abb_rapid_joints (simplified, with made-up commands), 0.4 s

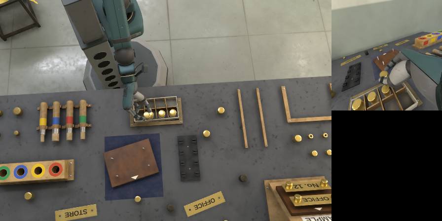R joints 104 2 136 -19 65, -25 -509 91, 40 -68 -61, -87 -50 0, 12, tips 15 28 124, 15 65 125, 6 44 64. Torso joints 477. Base. Camera -85 -808 1207, 12 24 -96, 91 -41 1
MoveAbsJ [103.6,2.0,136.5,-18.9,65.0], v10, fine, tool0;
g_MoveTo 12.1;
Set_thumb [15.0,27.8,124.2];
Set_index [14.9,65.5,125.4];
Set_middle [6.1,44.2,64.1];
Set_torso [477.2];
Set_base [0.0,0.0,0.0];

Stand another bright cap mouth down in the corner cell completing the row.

MoveAbsJ [107.2,0.4,140.7,-21.6,64.8], v100, fine, tool0;
g_MoveTo 0.0;
Set_thumb [16.3,33.8,123.1];
Set_index [16.3,58.9,123.6];
Set_middle [6.1,44.3,64.1];
Set_base [0.1,0.0,0.0];
